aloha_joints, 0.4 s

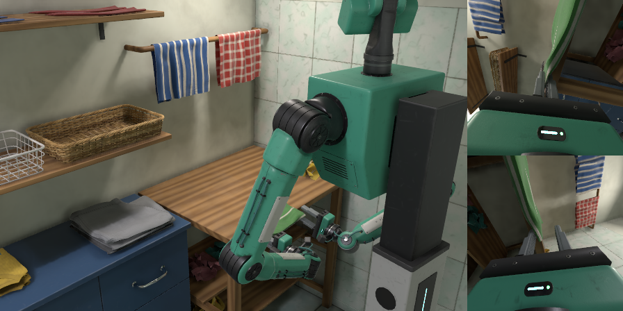R joints -4 29 -62 85 -114 -65 46, 412 -139 7, 96 16 21, -20 -5 98, 40. L joints 10 22 -87 85 -83 -95 27, 388 102 5, 98 17 11, 11 1 -99, 4. Torso joints 760. Base. Camera -669 1011 894, 74 -55 -38, -60 -80 0
[0.169, 0.391, -1.523, 1.478, -1.441, -1.650, 0.468, 0.03, -0.072, 0.507, -1.082, 1.476, -1.985, -1.138, 0.803, 0.37, 0.760, 0.000, 0.000, 0.000]

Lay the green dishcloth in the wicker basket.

[0.169, 0.391, -1.523, 1.479, -1.441, -1.650, 0.468, 0.03, -0.061, 0.490, -1.094, 1.427, -2.022, -1.183, 0.841, 0.56, 0.760, 0.000, 0.000, 0.000]
